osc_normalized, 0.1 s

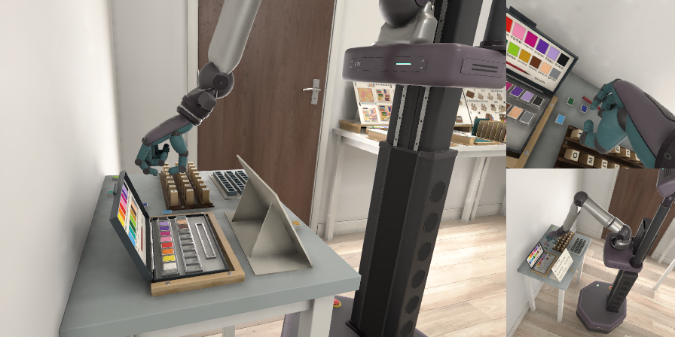R 583 -152 80, 1 2 -100, 95 -31 0, 10, tips 17 28 106, 18 63 108, 6 43 74, -10 40 66, -21 39 59. Base. Camera 774 505 300, -52 -81 -28, -85 53 5

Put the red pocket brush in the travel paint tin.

[0.010, -0.051, -0.007, 0.000, 0.000, 0.000, 0.81, 0.000, 0.000, 0.000, 0.000, 0.000, 0.000, 0.002, -0.006, -0.009, 0.000, -0.001, -0.009, 0.000, 0.000, 0.000, 0.000, 0.000, 0.000]
